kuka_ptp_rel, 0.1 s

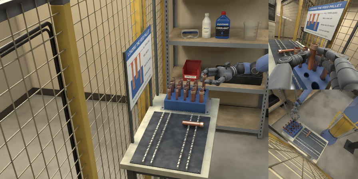R joints 44 75 -84 78 32 56 158, 759 -561 158, 53 85 -3, 83 -51 22, 14, tips 0 -19 176, 15 20 178, -15 14 178. Torso joints 837. Base. Camera 139 1022 976, 52 -72 -46, -83 -55 -7

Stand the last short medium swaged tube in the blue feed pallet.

PTP_REL {A1 -1.02, A2 -0.80, A3 0.74, A4 -1.05, A5 0.86, A6 0.45, A7 0.91}
GRIP(0.4)
